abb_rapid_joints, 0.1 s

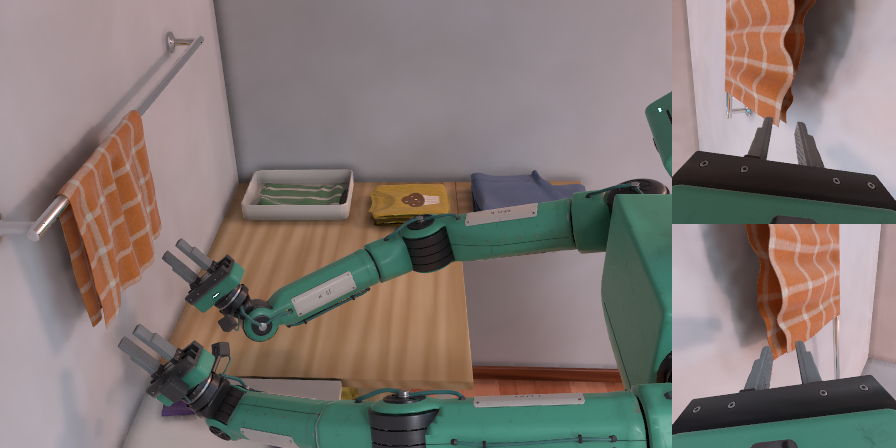R joints 75 12 -87 42 -79 -66 59, 917 -150 1087, 67 1 75, -75 -3 67, 31. L joints 84 2 -123 36 -44 -78 60, 913 85 1075, 67 2 74, 74 1 -67, 30. Torso joints 557. Base. Camera 442 930 1807, 13 -85 -51, -99 -12 -6
T_ROB_R: MoveAbsJ [74.6,12.4,-87.2,42.1,-78.7,-65.6,58.7], vmax, fine, tool0;
T_ROB_R: g_MoveTo 30.7;
T_ROB_L: MoveAbsJ [84.2,1.5,-122.8,36.3,-44.1,-77.9,60.1], vmax, fine, tool0;
T_ROB_L: g_MoveTo 29.9;
Set_torso [557.0];
Set_base [0.0,0.0,0.0];

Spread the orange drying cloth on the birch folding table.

T_ROB_R: MoveAbsJ [75.0,12.0,-87.2,41.3,-78.7,-65.2,59.1], vmax, fine, tool0;
T_ROB_L: MoveAbsJ [84.3,1.2,-122.7,35.6,-44.1,-77.4,60.3], vmax, fine, tool0;
